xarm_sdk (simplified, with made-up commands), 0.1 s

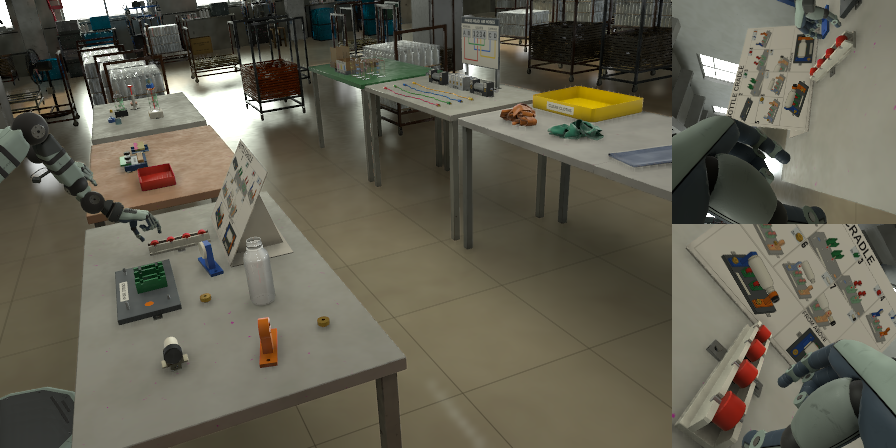R 565 -223 70, 24 -14 -96, 86 -43 28, 30, tips 12 10 105, 13 69 105, 5 36 62, -9 34 55. L 524 157 173, 47 -5 -88, -43 86 -28, 30, tips 13 -10 105, 13 -68 105, 5 -36 62, -8 -34 55. Base. Camera -47 -1965 794, 57 72 -40, 75 -65 -10
right.set_servo_cartesian([565.1, -222.7, 70.3, 163.8, 0.8, 63.0])
right.set_gripper_position(316)
right.move_thumb(12.5, 9.9, 104.5)
right.move_index(12.7, 68.7, 105.3)
right.move_middle(5.1, 36.2, 62.3)
right.move_ring(-8.6, 33.9, 55.4)
left.set_servo_cartesian([524.1, 156.9, 173.0, -162.6, 22.4, -146.9])
left.set_gripper_position(317)
left.move_thumb(12.6, -9.7, 104.7)
left.move_index(12.6, -68.4, 105.3)
left.move_middle(5.5, -36.3, 61.9)
left.move_ring(-8.3, -33.6, 55.3)
base.move(0.0, 0.0, 0.0)

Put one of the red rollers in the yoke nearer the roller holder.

right.set_servo_cartesian([571.3, -210.5, 65.6, 162.5, -0.3, 68.9])
right.set_gripper_position(322)
right.move_thumb(12.4, 9.3, 104.5)
right.move_index(12.7, 69.0, 105.3)
right.move_middle(5.1, 36.2, 62.4)
right.move_ring(-8.6, 34.1, 55.0)
left.set_servo_cartesian([524.1, 157.0, 173.0, -162.7, 22.4, -146.9])
left.set_gripper_position(320)
left.move_thumb(12.7, -9.6, 104.7)
left.move_index(12.6, -68.5, 105.3)
left.move_middle(5.5, -36.8, 61.4)
left.move_ring(-8.3, -33.6, 55.4)
base.move(0.0, -0.1, 0.0)
